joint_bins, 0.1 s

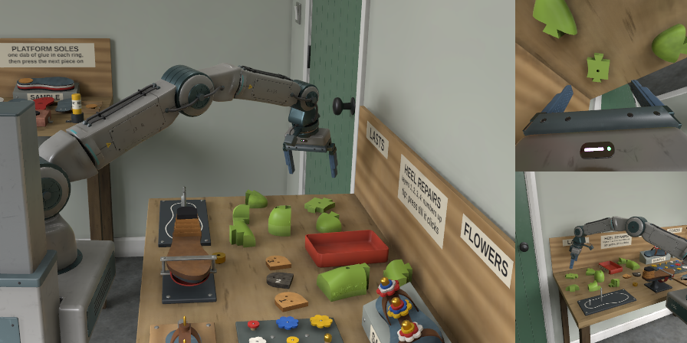R joints 53 62 6 44 -1 58 -26, 549 -587 113, 23 -18 -96, 43 90 -7, 110. Torso joints 485. Base. Camera -1253 -422 709, 95 -1 -32, 0 -100 2

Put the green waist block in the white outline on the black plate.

129 132 130 125 127 126 134 255 129 128 128 128
